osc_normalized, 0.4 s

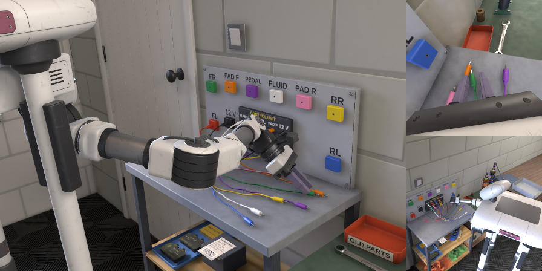R 660 -468 27, 8 -69 -72, -99 -11 0, 24. Camera -344 -784 572, 79 51 -34, 52 -85 -7

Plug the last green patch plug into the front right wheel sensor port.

[0.001, -0.011, -0.071, 0.000, 0.000, 0.000, 0.57]
